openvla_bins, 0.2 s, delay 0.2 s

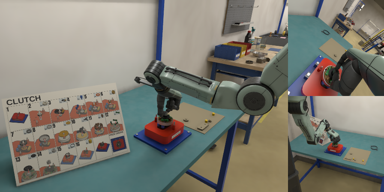R 101 84 1004, -3 92 38, 65 -28 71, 8, tips 22 37 128, 24 73 131, 8 54 76, -13 50 68. Base. Camera 587, 3 -92 -39

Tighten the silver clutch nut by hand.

128 127 129 129 74 105 32 128 128 128 127 128 128 128 128 128 128 128 128 128 128 128
